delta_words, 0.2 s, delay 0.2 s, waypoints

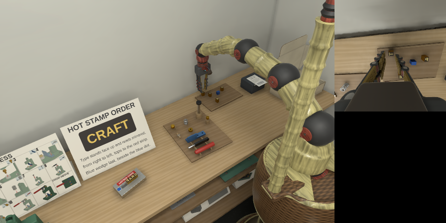R 143 1037 1387, 1 100 0, 88 -1 47, 31. Base. Camera 1113, -6 66 75, 100 9 0

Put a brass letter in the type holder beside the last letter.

R right 1 down 14 tipaway 0 close 1 B500500500
